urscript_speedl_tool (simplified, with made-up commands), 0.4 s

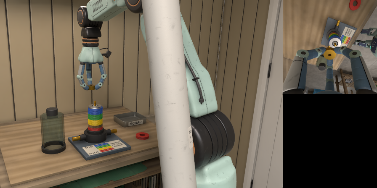R -183 221 981, 0 100 1, 37 1 -93, 27, tips 0 -22 145, 18 11 146, -19 11 146. Base. Camera 1275, 1 24 97, 100 -4 0

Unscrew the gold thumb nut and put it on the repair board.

speedl(in_tool([-0.104, -0.168, 0.082, 0.00, 0.00, -0.03]), a=5)
rq_move(232)
set_thumb([0.000, 0.000, 0.000])
set_index([0.000, 0.000, 0.000])
set_middle([0.002, 0.003, -0.002])
set_base([0.000, 0.000, 0.000])
